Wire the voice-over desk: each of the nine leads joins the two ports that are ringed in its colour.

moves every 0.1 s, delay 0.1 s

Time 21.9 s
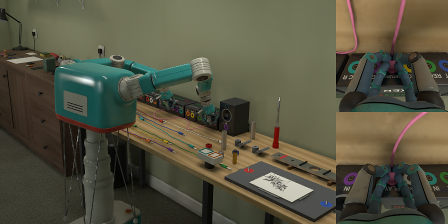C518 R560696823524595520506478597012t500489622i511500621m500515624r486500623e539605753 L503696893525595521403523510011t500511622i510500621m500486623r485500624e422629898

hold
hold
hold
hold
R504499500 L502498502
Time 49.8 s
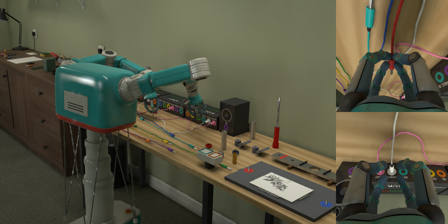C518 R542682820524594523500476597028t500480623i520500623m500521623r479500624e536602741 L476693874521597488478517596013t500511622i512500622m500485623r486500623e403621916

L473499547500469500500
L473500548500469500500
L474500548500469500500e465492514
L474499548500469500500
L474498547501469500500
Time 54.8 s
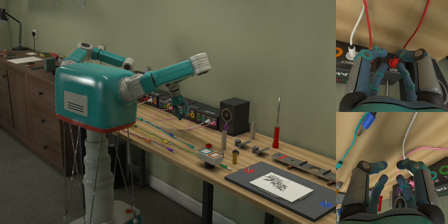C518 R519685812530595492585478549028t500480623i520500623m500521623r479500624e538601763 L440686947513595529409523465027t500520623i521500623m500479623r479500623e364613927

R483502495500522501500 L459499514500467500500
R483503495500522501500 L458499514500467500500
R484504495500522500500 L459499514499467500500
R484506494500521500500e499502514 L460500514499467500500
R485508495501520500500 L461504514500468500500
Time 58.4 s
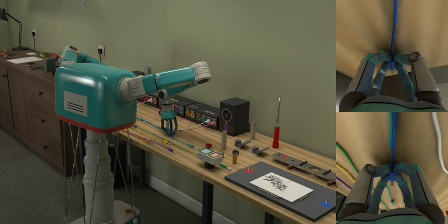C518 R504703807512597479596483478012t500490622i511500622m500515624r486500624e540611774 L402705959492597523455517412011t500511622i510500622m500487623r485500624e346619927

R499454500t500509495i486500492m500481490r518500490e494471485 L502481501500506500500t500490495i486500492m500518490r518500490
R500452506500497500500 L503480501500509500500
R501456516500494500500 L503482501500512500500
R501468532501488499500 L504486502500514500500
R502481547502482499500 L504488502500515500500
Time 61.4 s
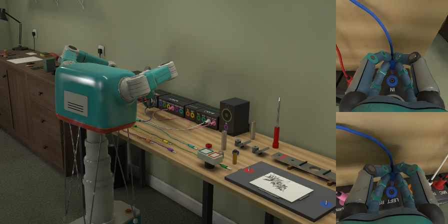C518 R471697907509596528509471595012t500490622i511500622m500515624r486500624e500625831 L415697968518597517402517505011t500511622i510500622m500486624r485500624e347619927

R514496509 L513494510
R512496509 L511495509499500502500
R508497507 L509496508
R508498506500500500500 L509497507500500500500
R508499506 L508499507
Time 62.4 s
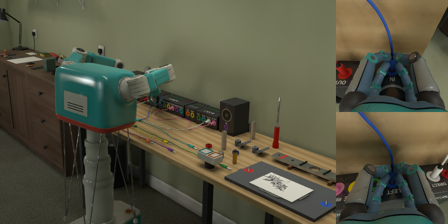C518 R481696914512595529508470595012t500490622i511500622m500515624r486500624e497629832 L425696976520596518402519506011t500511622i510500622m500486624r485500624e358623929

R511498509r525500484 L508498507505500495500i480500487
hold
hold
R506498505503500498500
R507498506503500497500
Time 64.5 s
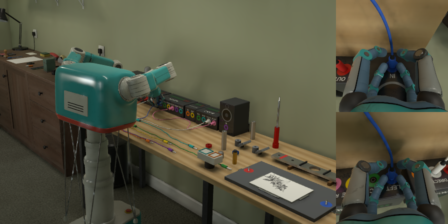C518 R482696915518592535506463593029t500479623i521500623m500521623r479500623e498626832 L425695977524595522403523507029t500521623i521500623m500479623r478500624e354622928

R497495497 L497495497
R495486495 L494487495
R491477491 L490479490e487484497
R482476480 L480479478
R474480469 L470484465
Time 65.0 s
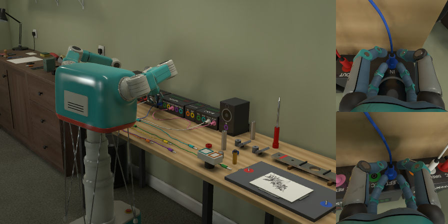C518 R479690912518592535506463593028t500479623i520500623m500521624r479500623e500619830 L422689973524595522403523507028t500521623i521500623m500479623r479500624e347616927

R467488460 L464491459
R466494457e504480494 L465494459
R472498464 L472496466500500500500
R480499475 L481497476
R490499487 L491498487
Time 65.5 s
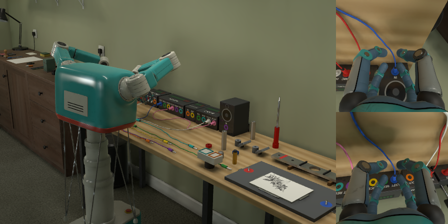C518 R463686893518592535506463593028t500479623i520500623m500520624r479500623e503610827 L406686954524594523403523506028t500521623i521500623m500479623r479500624e328611920

hold
hold
L500499500
R499499499
hold
B500500495
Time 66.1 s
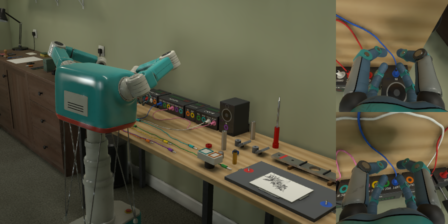C518 R462686891518592535506463593028t500479623i520500623m500520624r479500623e503610827 L404686952524595522403523507028t500521623i521500623m500479623r479500624e327611919

B500500481
R500498499 B500500463
R501498499 L501498499 B500499451
L502499500 B500497449
B500496457
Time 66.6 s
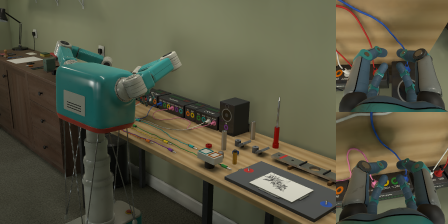C518 R471686884522592533517463592028t500479623i520500623m500520624r479500623e505610815 L421686951526595519404523517028t500521623i521500623m500479623r479500624e343611929

B500494474
hold
L497498499
R498498499 L497498499
hold
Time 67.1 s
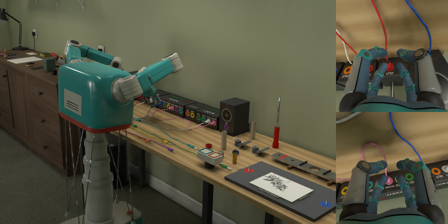C518 R476686880524592531523463590028t500479623i520500623m500520624r479500623e506610811 L430686951527595518406523523028t500521623i521500623m500479623r479500624e349611932

hold
hold
R505498486500505500500 L502498490500495500500 B500500500
R512499473499510501500 L505498481500489500500
R518499461498514501500 L509498472501484500500
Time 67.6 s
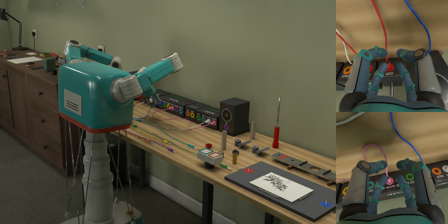C518 R478686877525592530527464589028t500479623i520500623m500520624r479500623e509609808 L431686948526595519404523518028t500521623i521500623m500479623r479500624e350611933

R521499454498517501500 L510498467501481500500
R523498448498519501500e522489470 L511498461500477500500
R524499445498520502500e521488467 L512498457500475499500
R525499445498520502500 L513498456500474499500
R525499445497520501500 L513498456500473500500
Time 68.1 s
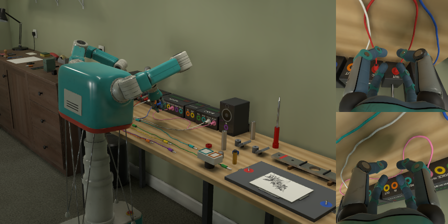C518 R491686850530594518556468576028t500479623i520500623m500520624r479500623e521604791 L437686928517595527405523480028t500521623i521500623m500479623r479500624e366612935

R525498445497521501500 L514498456500473500500e552501498
R525498445498521502500 L514498455500474499500
R525499445498520502500 L513498456500474499500
R525499445497520501500e512496450 L513499456499474500500
R525499445497520501500e507496449 L513499456499474500500
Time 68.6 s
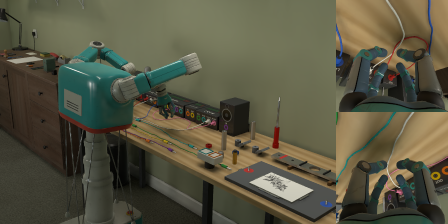C518 R505686820531595502582472550028t500479623i520500623m500520624r479500623e530602765 L445686904503595531426523437028t500521623i521500623m500479623r479500624e395614932

R525499445497520501500e504497445 L513498456500474499500
R525499445498521502500 L514498456500474499500
R525498446498521502500 L514499457500474499500
R525499446497520501500 L513500457500474499500
R525500447497519501500 L512502458499474499500e534506472
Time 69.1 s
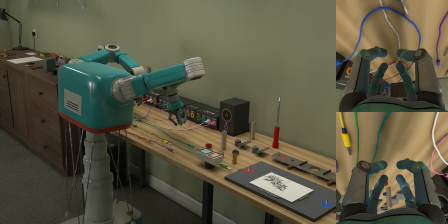C518 R519686790525596487596477516028t500479623i520500623m500520624r479500623e528603733 L452686880488595528464522409028t500521623i521500623m500479623r479500624e418618919

R523505450498519501500 L511506462499476500500
R520510456498519501500 L509510468500479500500
R515515469498515501500 L506513478500484500500
R509516482499510501500 L504512488499490499500
R503510493499505500500 L501507496
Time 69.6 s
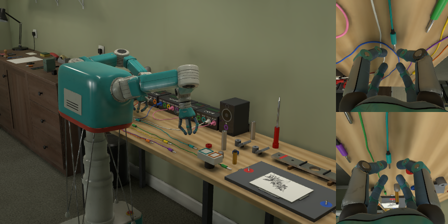C518 R530693766516596476597480484028t500479623i520500623m500520624r479500623e523606716 L458692863478596520502521402028t500521623i521500623m500479623r479500624e429623909

R500503498
L499499500500500500500
hold
hold
hold
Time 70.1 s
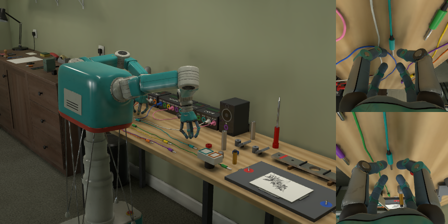C518 R531694766516596475596479483028t500479623i520500623m500520624r479500623e523606716 L458693862478596519503521402028t500521623i521500623m500479623r479500624e429624909

hold
R499498501
hold
R500499500
hold
hold
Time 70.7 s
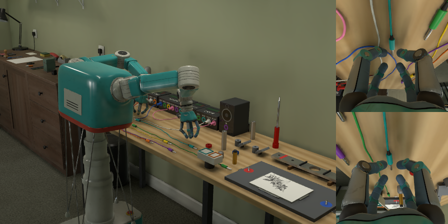C518 R531694766516596475596479483028t500479623i520500623m500520624r479500623e523606716 L458693862478596519502520402028t500521623i521500623m500479623r479500624e429624909

R498506498502497501500 L500506499499499499500
R497514496503493502500 L501515499498497497500
R497518495503493502500 L501520498498497497500
R497518496503495502500 L500521498498498498500
R498516497502497501500 L500519499499498498500
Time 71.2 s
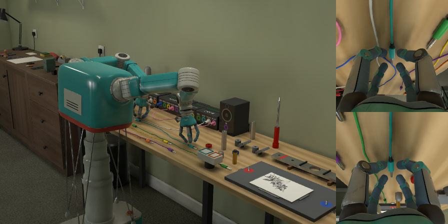C518 R530701765515597481598483491028t500479623i520500623m500520624r479500623e523609715 L458701862481597516507518402028t500521623i521500623m500479623r479500624e429630910

R499512499t500505500i496500500m500495500r503500501 L500514500t500496500i496500500m500504500r505500500
R500507500i495500500m500494500r504500501 L500507499i495500500m500505500r506500499
R500503500t500505500i495500500m500494499r505500500 L499503499t500496500i495500500m500505500
R500503499t500505500i495500500m500494499r506500499 L499503500t500496501i495500500m500505500r506500500
R500503499i495500500m500494499r506500499 Lt500496501i495500500m500505500r505500500
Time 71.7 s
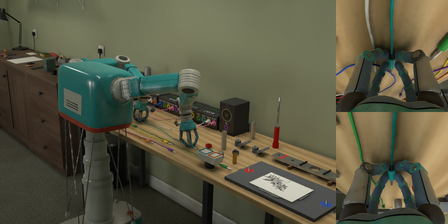C518 R529705765515597482598483492017t500486623i515500623m500515623r483500623e524611716 L459705862482597516508517402018t500515622i515500623m500483623r485500623e428632909

Rt500500501m500499500r501500500 L499503501t500497501i496500500m500501500r501500500
Ri499500500m500497499r502500499 Lt500496500m500500499r499500499
R501504498t500505497i492500495m500488494r511500494 Lt500497498i495500497m500508496r508500496
Rt500511493i484500490m500480488r519500489 Lt500492495i487500492m500518491r517500491
Rt500514492i479500487m500476485r523500486 Lt500487492i479500487m500525486r524500486
Ri481500488 L499503501t500487492i479500487m500525485r524500486
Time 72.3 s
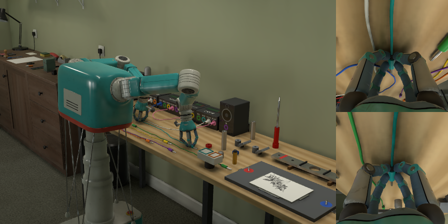C518 R529706765515597482598483493012t500488621i512500622m500514623r485500623e524611716 L459706862482597515508517402013t500511622i512500622m500484623r486500623e428632909

Lm500524486
Ri482500489
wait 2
R500492502499496500500 L502492501500505501500
R501481506499491500500 L506481501500511501500
R501472515500484500500t500510495i485500492m499480489r519500490 L513473501500519500500t500490494i484500490m500521488r521500488
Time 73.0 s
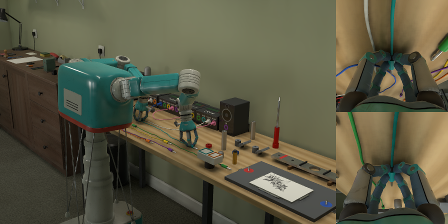C518 R530704766516597482598483497012t500489621i511500621m500514623r485500623e524610715 L459704862482597517503517402012t500510621i511500621m500485623r487500623e429630909

R500471524501478500500t500507497i488500494m499483491r516500492e499486508 L518473500500525500500t500492496i487500493m500518491r517500491
R501478533500474500500t500508496m499483491 L522479501500529500500e508483490
R502485539500471500500m499483490 L524486501500531500500
R502491541500469500500m499483490 L526491501500532500500
R501496542500469500500 L525495501500532500500
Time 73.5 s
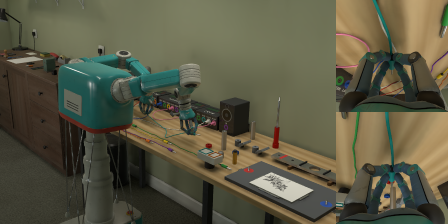C518 R531692784523597492587483546013t500488622i511500622m500514623r485500623e527605726 L472693863494597524449518416012t500510622i511500622m500485624r486500623e432623905

R502498543501470500500 L525497502500531500500
R502499543501470500500 L526499502500531500500
R502499543500469500500m499483490 L526500501500531500500
R502499543500469500500i488501493m499483490r517501491 L525500501500532500500
R503499543501470500500i488501493m499483490e504500530 L525500502500532501500e503499497
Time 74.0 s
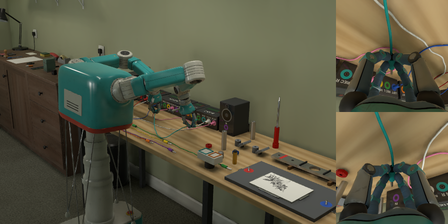C518 R532692809524597506547483587013t500488622i511500622m500514623r485500623e531605743 L487693864509597523411518458012t500510622i511500622m500485624r486500623e434623902

R503500542501471500500i488501493m499483490 L526500503500531500500e503501496
R504503538500474499500i488501493m499483490r517501491 L527502504500530500500e502504497
R506508532500479500500i488501493m499483490r517501491 L527506506500527500500e503508496
R509510522501488500500i488501493m498483490r517501491 L523508508500519500500
R510510512501496500500i488501493m498483490r517501491 L516509508500510500500
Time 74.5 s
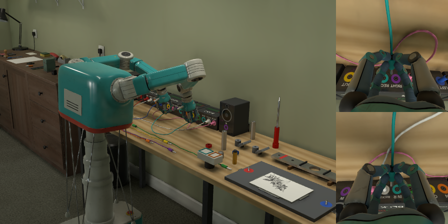C518 R535696828519597516508482598013t500488622i511500622m500514623r485500623e532608756 L502695867519597517402518506012t500510622i511500622m500485624r486500623e436626900

R507506505i488501493m498483490r517501491 L508505505500504500500
Ri488501493m498483490r517501491
R499498499500500499500i488501494m498483491r517501491
R499498499i488501494m498483491r517501491
Ri488501494m498483491r517501491
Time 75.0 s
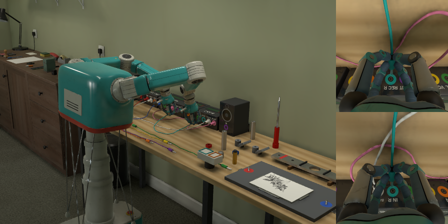C518 R537697829519597516507482598013t500488622i511500622m500514623r485500623e533610758 L504697869519597516402518510012t500510622i511500622m500485624r486500623e436627899

Ri488501493m498483490r517501491
Ri488501493m498482490r517501491
Ri488501493m498482490r517501491
R499499499i488501493m498482490r517501491
Ri488501493m498482490r517501491
Ri488501494m498482491r517501491
R499498499i488501494m498482491r517501491
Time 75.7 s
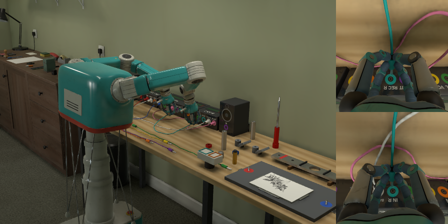C518 R537698829519597516507482598013t500488622i511500622m500514623r485500623e533610758 L504697869519597516402518510012t500510622i511500622m500485624r486500623e436627900

Ri488501494m498482491r517501491
R503497502499498501500i488501493m498482490r517501491 L504498502499500501500
R510494507498495503500i488501493m498482490r517501491 L512496507498500502500
R513494510498495503500i488501494m498482490r517501491 L515496509498499502500
R511496509499497502500i488501494m497482490r517501491 L513497509
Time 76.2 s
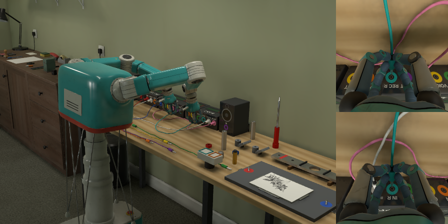C518 R540696832516598515503485599012t500488622i511500622m500514623r485500623e533610759 L508696872517598514402516509012t500510622i511500622m500485624r486500623e437628898

R508498508i488501494m497482490r517501491 L510498508500500501500
R508499507i488501494m497482490r517501491 L509498508
R509499508501500498500i488501493m497482489r517501490 L509499507501500499500
R509499508502500497500i488501493m497482489r517501490 L510499508502500497500
R509498508504500495500t499509495i487501492m497481489r518501490 L511499510504500494500t500490495i484500491m500520489r520500489
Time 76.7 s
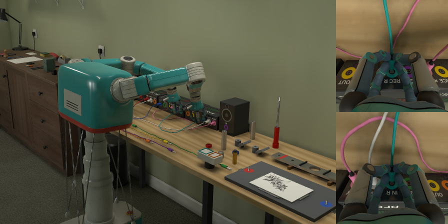C518 R545696836516597515502484599013t500488622i511500622m500514623r485500623e533612763 L513696876517597515402516509012t500510622i511500622m500485624r486500623e439630895

R509498508507500493500t499510494i485501491m497480488r520501489 L511499509506500492500t500489493i482500489m500522487r522500487
R509498508507500493500t499512493i483501489m497478486r522501487 L511499510506500492500t500487492i480500487m500524485r524500485
R506499506504500496500t499513493i482501489m497476485r523501486 L509498509
Rt499512493i482501490m497476485r523501486
Rt499512493i483502490m497476485r523501486
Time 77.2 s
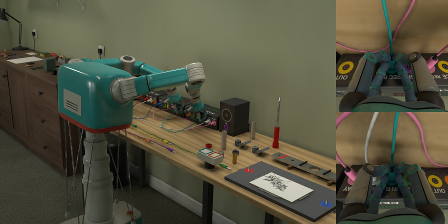C518 R547697838523595522500477597012t500489622i511500622m500514623r485500623e533612762 L516696877525595521403523510011t500510621i511500621m500485624r486500624e439630895

Rt499512493i483502490m497476485r523502486
R504498504502500498500t499512493i483502489m497476484r523502485 L505499505502500498500
R506498505503500497500t499512493i483502489m497476484r523502485e499497502 L507499506502500497500
R506498505t499512493i483502490m497476485r523502485 L508499507502500497500e500497499
Rt499512493i483502490m497476484r523502485
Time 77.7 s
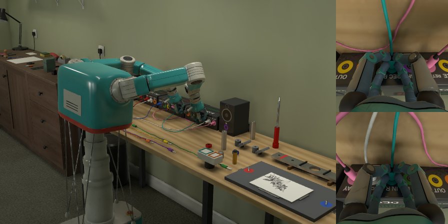C518 R547697838525594523500476597012t500489621i511500621m500514623r485500623e533612762 L516696878526594522403524510011t500510621i511500621m500485624r486500624e439629895

Rt499512493i483502490m497476484r523502485
R506498504t499511493i483502490m497476484r523502485
Rt499511493i483502490m497476484r523502485
Rt499511494i484502491m497476485r523502485
Rt499511494i484502491m497476484r523502485
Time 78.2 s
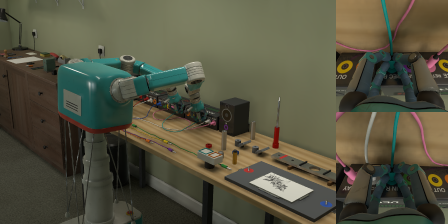C518 R547697838525594523500476597012t500489621i511500621m500514623r485500623e533612763 L516696878525594522403524510011t500510621i511500621m500485624r486500624e439629894

Rt499511494i484502491m497476484r523502485
Rt499511494i484502491m497476484r523502485
Rt499511494i484502491m497476484r523502485
Rt499511494i484502491m497476484r524502485
Rt499511494i484502491m497476484r524502485
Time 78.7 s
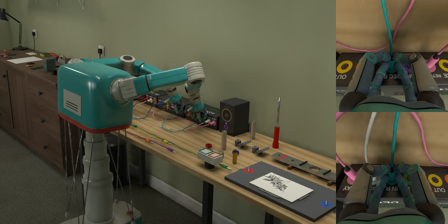C518 R547697838525594523500476597012t500489621i511500621m500514623r485500623e533612763 L516696878525594522403524509011t500510621i511500621m500485624r486500624e439629894

Rt499511494i484502491m496476484r524502484
Rt499511494i484502491m496476484r524502484
Rt499511494i484502491m496476484r524502484
Rt499511495i485502492m496476484r524502485
R504498502t499511495i485502492m496476484r524502485 L506499504
